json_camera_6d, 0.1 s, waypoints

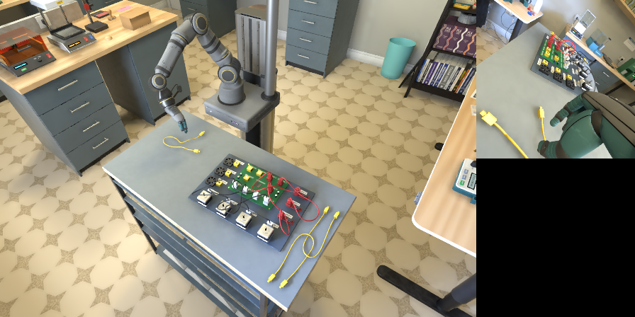R -236 -129 1242, 11 62 78, 53 63 -57, 15, tips 12 20 104, 13 59 106, 5 37 62. Base. Camera 1758, -5 -68 -73
{"arm": {"position": [-0.236, -0.129, 1.242], "rotation": [0.840, -0.478, 0.257, 0.531, 0.626, -0.572], "gripper": 0.015, "thumb": [0.012, 0.020, 0.104], "index": [0.013, 0.059, 0.106], "middle": [0.005, 0.037, 0.062]}, "base": [0.000, 0.000, 0.000]}

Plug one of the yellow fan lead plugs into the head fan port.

{"arm": {"position": [-0.229, -0.123, 1.256], "rotation": [0.696, -0.717, -0.044, 0.578, 0.595, -0.558], "gripper": 0.015, "thumb": [0.012, 0.020, 0.104], "index": [0.012, 0.059, 0.105], "middle": [0.005, 0.037, 0.061]}, "base": [0.000, 0.000, 0.000]}
